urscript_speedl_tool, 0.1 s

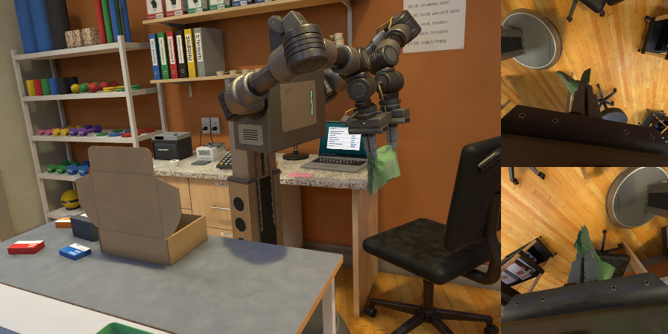R 354 294 1234, 15 99 3, -72 8 69, 4. L 455 294 1347, 4 100 -9, 72 -9 -69, 3. Base. Camera 546, -2 24 97, 100 7 0

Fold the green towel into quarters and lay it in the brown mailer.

speedl(in_tool([0.004, 0.002, -0.001, 0.00, 0.00, 0.00]), a=5) # right
rq_move(255) # right
speedl(in_tool([-0.008, -0.001, -0.004, 0.00, 0.00, 0.00]), a=5) # left
rq_move(255) # left
set_base([0.000, 0.000, 0.00])
